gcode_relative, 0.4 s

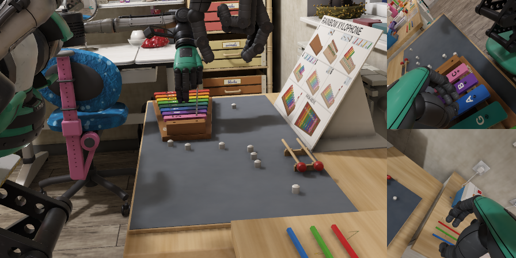R 505 -261 299, 0 0 -100, 100 0 0, 36, tips 15 21 124, 24 73 125, 6 72 125, -10 40 66, -21 39 60. L 449 398 81, -1 -2 -100, 2 100 -2, 2, tips 16 -42 121, 23 -59 124, 6 -58 123, -10 -42 58, -22 -40 53. Camera 434 -939 403, 3 96 -29, 100 -4 -5

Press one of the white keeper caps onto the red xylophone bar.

T1 G91 G1 X0.1 Y0.1 Z0.0
T2 G91 G1 X0.0 Y0.1 Z0.0 A0.0 B0.0 C0.0 S0.0
T2 M100 (thumb) -0.1 -8.8 -0.4
T2 M100 (index) 0.1 8.1 -0.7
T2 M100 (middle) 0.0 7.8 0.0
